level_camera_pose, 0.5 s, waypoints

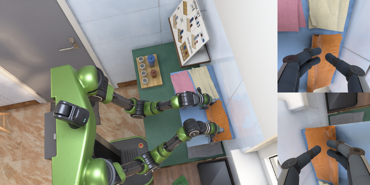R 263 1403 318, 38 92 3, -92 38 -7, 11, tips 0 -14 144, 12 15 146, -12 14 146. L 243 1404 489, 37 93 7, 91 -38 18, 8, tips 0 12 144, 12 -13 145, -12 -14 145. Base. Camera 1825, -12 91 39, 99 13 0
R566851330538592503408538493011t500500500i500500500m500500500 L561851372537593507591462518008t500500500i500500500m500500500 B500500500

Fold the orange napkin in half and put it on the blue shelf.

R575858332529596503405530491012t500500501i500500501m500500501 L570858373529596505594470517012t500504502i500499501m500499501 B500501500
